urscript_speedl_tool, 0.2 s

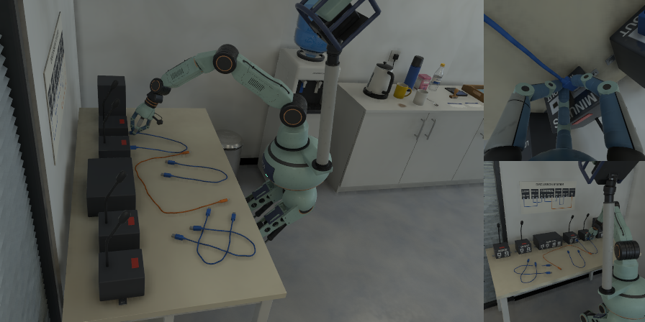R -368 1024 1738, -43 89 -18, -75 -46 -48, 10, tips 0 -12 144, 21 9 146, -5 2 144. Base. Camera 1821, 8 54 84, 99 -14 0

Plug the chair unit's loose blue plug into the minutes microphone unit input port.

speedl(in_tool([-0.005, 0.005, 0.006, -0.15, -0.05, -0.01]), a=5)
rq_move(233)
set_thumb([0.000, 0.050, -0.033])
set_index([-0.062, -0.034, -0.080])
set_middle([0.061, -0.040, -0.055])
set_base([0.000, 0.000, 0.00])
